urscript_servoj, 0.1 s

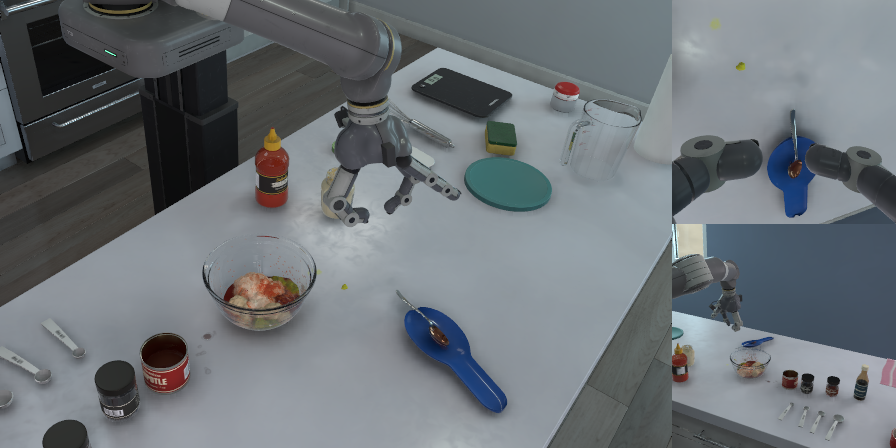R joints -48 69 68 71 -87 79 -62, 154 721 159, -4 18 -98, -88 45 12, 28, tips 0 -27 158, 30 123 159, 0 25 160, -30 125 157. Torso joints 908. Camera 907 1151 831, -64 -44 -63, -60 79 7
servoj([-0.8374, 1.2069, 1.1865, 1.2407, -1.5119, 1.3788, -1.0862])
rq_move(208)
set_thumb([0.000, -0.027, 0.158])
set_index([0.030, 0.123, 0.159])
set_middle([0.000, 0.025, 0.160])
set_ring([-0.030, 0.125, 0.157])
set_torso([0.908])

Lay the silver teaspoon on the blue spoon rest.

halt
